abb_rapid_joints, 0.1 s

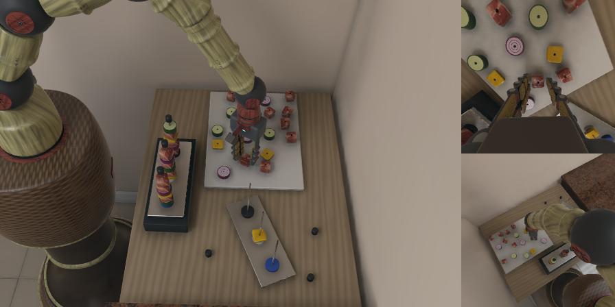R joints 1 31 34 87 0 28 -50, 602 -8 51, 0 0 -100, 75 -66 0, 39. Torso joints 352. Base. Camera 439 -770 1138, 9 58 -81, 99 -13 1
MoveAbsJ [0.9,30.6,33.7,87.5,0.0,27.9,-49.7], vmax, fine, tool0;
g_MoveTo 39.1;
Set_torso [351.9];
Set_base [0.0,0.0,0.0];

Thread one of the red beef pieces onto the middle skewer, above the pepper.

MoveAbsJ [1.1,31.6,34.1,86.9,1.0,27.0,-50.8], vmax, fine, tool0;
g_MoveTo 27.2;
Set_base [0.1,0.0,0.0];
